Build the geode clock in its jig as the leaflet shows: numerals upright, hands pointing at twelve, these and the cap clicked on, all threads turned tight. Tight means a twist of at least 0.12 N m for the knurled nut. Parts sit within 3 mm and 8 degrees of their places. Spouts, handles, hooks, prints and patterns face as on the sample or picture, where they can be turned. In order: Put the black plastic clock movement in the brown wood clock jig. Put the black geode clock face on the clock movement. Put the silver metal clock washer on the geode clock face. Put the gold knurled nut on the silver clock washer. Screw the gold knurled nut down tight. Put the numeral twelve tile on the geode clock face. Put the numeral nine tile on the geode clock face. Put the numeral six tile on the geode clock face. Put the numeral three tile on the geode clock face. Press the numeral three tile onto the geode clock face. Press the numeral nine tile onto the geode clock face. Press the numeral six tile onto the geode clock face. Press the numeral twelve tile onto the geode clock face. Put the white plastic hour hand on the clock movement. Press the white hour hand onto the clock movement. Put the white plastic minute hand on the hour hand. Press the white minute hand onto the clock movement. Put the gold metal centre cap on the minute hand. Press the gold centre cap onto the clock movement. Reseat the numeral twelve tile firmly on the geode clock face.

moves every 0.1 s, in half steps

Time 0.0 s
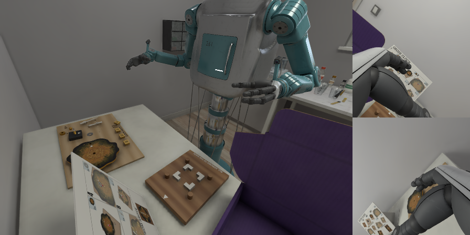C529 R450548482535496406410527466096t515488623i521606624m504606625e522556561 L548539371401509505505507600096t515512623i521394624m504394625e650546441

hold
B500501504
B500502513
B500504526
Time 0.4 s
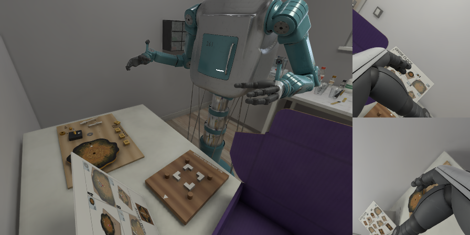C529 R450548478537496407411527463096t515488623i521606624m504606625e521556560 L552539370400509502503507600096t515512623i521394624m504394625e651546442

B499507538
B499509549
B499510558
B499511566
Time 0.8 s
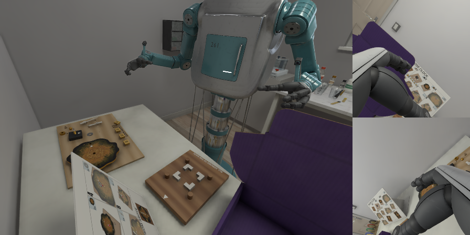C529 R456548456552496414418527449096t515488623i521606624m504606625e514556550 L574539366401509486487507599096t515512623i521394624m504394625e659546452

B498512571
B498513574
B498513574
B498512572
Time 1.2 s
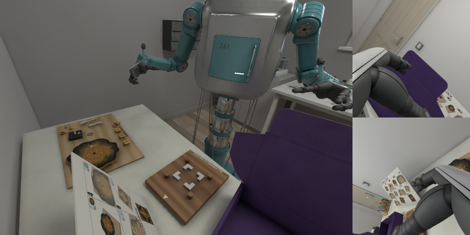C529 R471548428570496429432527432096t515488623i521606624m504606625e505556532 L605539366407509464465507593096t515512623i521394624m504394625e669546469

B499511568
B499510561
B499509553
B499508543
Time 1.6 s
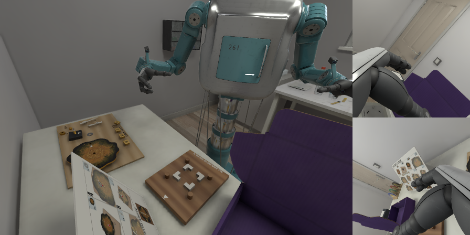C529 R486548408582496442445527421096t515488623i521606624m504606625e501556516 L630539372415509448448507585096t515512623i521394624m504394625e674546486

B499506532
B500503519
hold
hold
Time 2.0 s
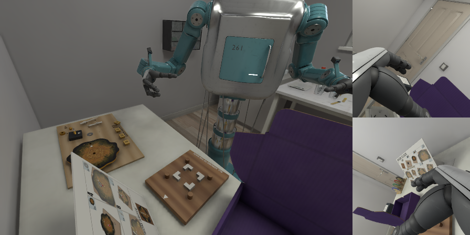C529 R491548403584496446449527418096t515488623i521606624m504606625e500556510 L636539374418509444444507583096t515512623i521394624m504394625e675546491

hold
hold
hold
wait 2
R500508500e498506501 L500508500e500506500
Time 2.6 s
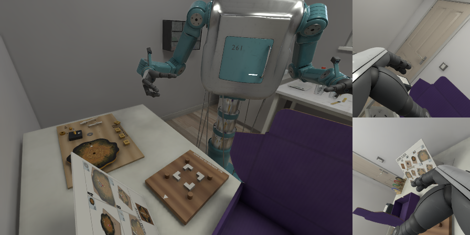C529 R490548403584496446449527418096t515488623i521606624m504606625e500556510 L636539374418509444444507583096t515512623i521394624m504394625e675546491

R500520500e497516502 L500520500e500518500
R500534500e495528503 L500534500e500530500
R499544498e497536502 L499544498e502534499
R500554500e500540500 L499554498e508532497
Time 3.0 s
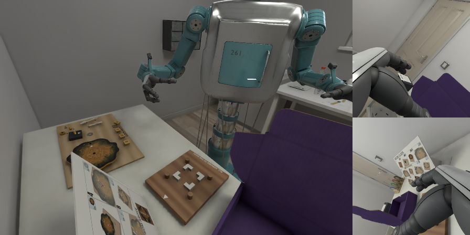C529 R490555403584496446449527418096t515488623i521606624m504606625e499561511 L636546374418509444444507583096t515512623i521394624m504394625e675552491

R500552500e503540501 L500552500e509532499
R500544500e500540500 L500546500e504532500
R500540500e498538501 L500540500e503532498
R500542500e500538500 L500540500e504532500
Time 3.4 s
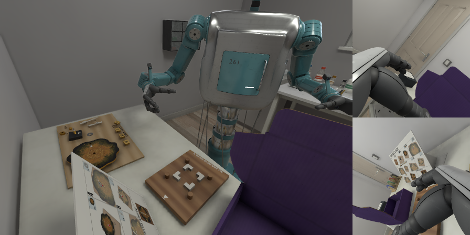C529 R490565403584496446449527418096t515488623i521606624m504606625e500570511 L636557374418509444444507583096t515512623i521394624m504394625e676558491

R500542500e500538500 L500542500502500499500e504532500
R500542500502500499500e500538500 L500542500e504530500
R500542500e500538500 L500542500e506530498
R500544500e502538499 L500542500e506530498
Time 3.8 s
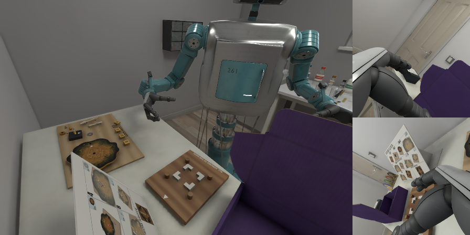C529 R490574403584496446449528419096t515488623i521606624m504606625e500578511 L636566374418510444444507583096t515512623i521394624m504394625e677565491

R500540500e500538500 L500540500e505530497
R500538500e500538500 L500540500e506528498
R500540500e502538499 L500542500e508526497
R500540500e502536499 L500538500e508524497
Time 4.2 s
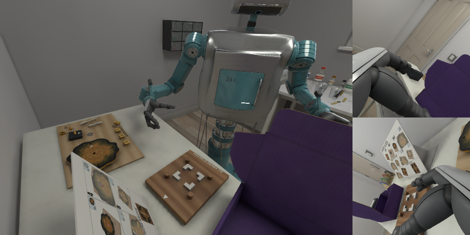C529 R490583403584496446449528419096t515488623i521606624m504606625e500586511 L636575374418510444444507583096t515512623i521394624m504394625e679571490

R500532500498500501500e498534501 L500530500498500501500e504524500
R500518500e497526502 L501518502e501520502
hold
hold
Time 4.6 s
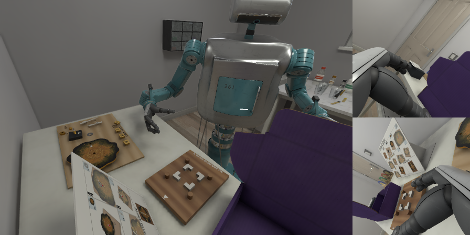C529 R490587403584496446449527418096t515488623i521606624m504606625e500592511 L636579374418509444444507583096t515512623i521394624m504394625e679575490

R501500502 L500500500
hold
hold
hold
Ri499500500m500490500
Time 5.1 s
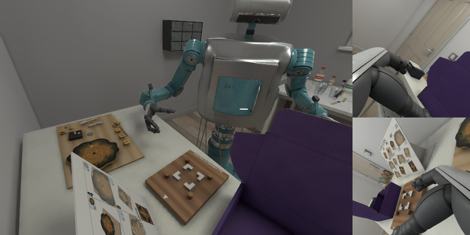C529 R491587403584496446449527418096t515488623i521606624m504606625e500592511 L636579374418509444444507583096t515512623i521394624m504394625e679575490

Ri497500500m500466493
Ri495500500m501445471
Ri495500500m502450457
Rm502472461
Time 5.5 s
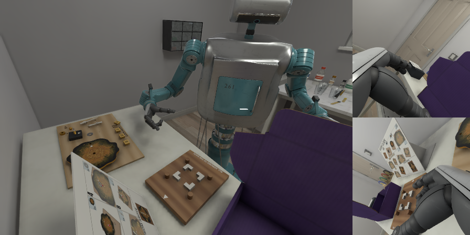C529 R491587403584496446449527418073t515488623i516605624m505548592e500592511 L636579374418509444444507583096t515512623i521394624m504394625e679575490

hold
Rm500497491
Rm500500494
Rm500500496
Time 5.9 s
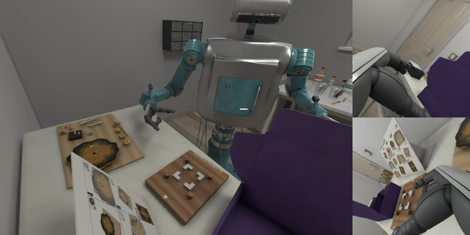C529 R491587403584496446449527418072t515488623i515605624m506543576e500592511 L636579374418509444444507583096t515512623i521394624m504394625e679575490

Lm500502500
Li498500500m500519499
Li496500500m500544485
Li495500500m501556462
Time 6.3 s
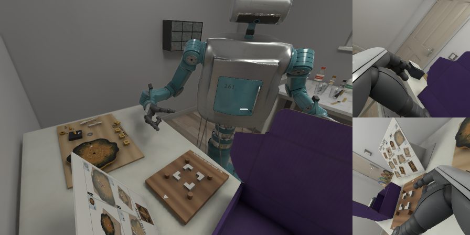C529 R491587403584496446449527418072t515488623i515605624m506543574e500592511 L636579374418509444444507583087t515512623i518395624m504426618e679575490

Lm502542456
Li498500500m502519468
hold
Lm500502493
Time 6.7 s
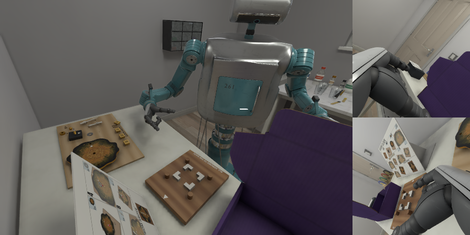C529 R491587403584496446449527418072t515488623i515605624m506543574e500592511 L636579374418509444444507583072t515512623i516395624m506457579e679575490

Lm500500495
hold
hold
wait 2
R491500501503504501500t500504501i500491502 L494500499500502500500t500496501i499503501
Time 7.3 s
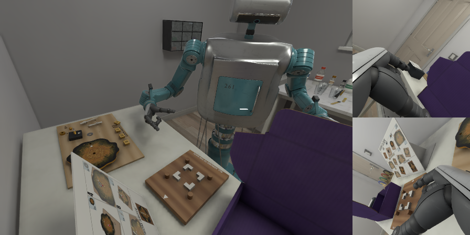C529 R491587403584496446449527418072t515488623i515605624m506543574e500592511 L636579374418509444444507583072t515512623i516395624m506456574e679575490

R482500502506508501500t500509502i500485502 L489502498502506499500t500491501i499509501
R469502503513514501500t500511501i500484501 L478504495504512500500t500489501i500511501
R457504504518522502500t500513500 L467506493504518500500t500487500i500512500
R441504505522530505500t500511500 L453508490505524497500t500488500i500512500
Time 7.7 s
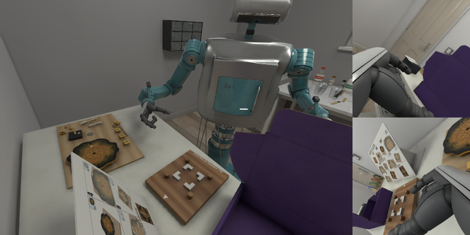C529 R484588403578503438440533427051t515500625i515588625m506543574e497589514 L631580373414511451451506587054t515501624i515407625m506456574e683575486

R434504505526534507500t500504500i500495500 L444510486506530494500t500487500i500513500
R429502505528534506500t500515500i501484499m500500497 L433510484505536490500t500486500i500513500
R428502506529536505500t500502500i500497500m500500499 L423510483504540483500t500487500i500512500
R421504506532540505500i500505500m500500501e479496490 L418512484501542476500t500489500i500512500
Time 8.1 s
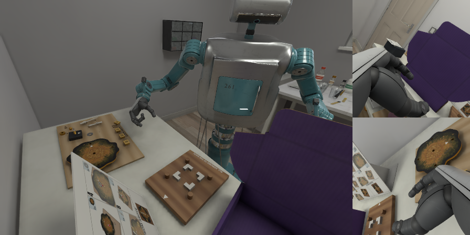C529 R468589404560520422423543452034t515512625i516577625m506543573e491583518 L616582371405519475475506597030t515485624i515422625m506456574e692577469

R415506505535544506500m500500502 L418512484498540471500t500491500i500511500
R407504503536548508500t500497500m500500501 L421510485494536468500t500492500i500505500
R402504504539550508500 L422508486492534465500t500498500i500504500
R400506503540550510500 L422508486489530462500t500497500
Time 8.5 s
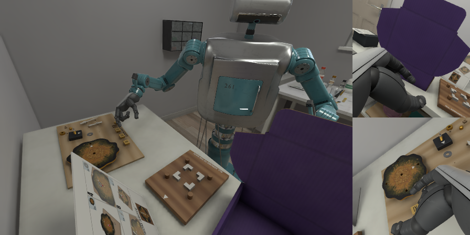C529 R448591405530544416411546492043t515507625i515587625m506543574e484584510 L599585369409540500505511599017t515475624i515431625m506456574e693581446

R400506500541550509500 L423508488487526458500t500498499i500504499
R400506500540552507500 L424506490484520458500t501487497i502513497m500500498
R400506500539552508500e421460425 L425504491482516457500t500499500i500501500m499500500
R401506498539550508500e421450422 L426506493480512458500t501492498i501507498m500500499
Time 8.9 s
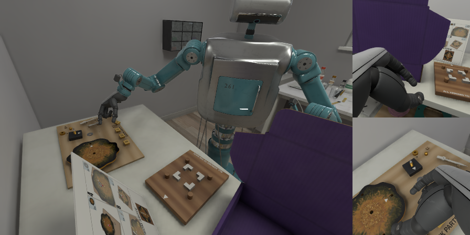C529 R425594405497568427415536538044t515506625i515587625m506543574e468579496 L584588367426567507525517595005t516468623i517440624m506456573e681588425

R402506496539548508500 L428506492477510458500t499505502i498494502m500500501
R408506498539546508500 L431506492477506458500i499495501
R416506499533542507500 L437506495477502460500
R428504499528536506500 L446506497478498466500t500502500
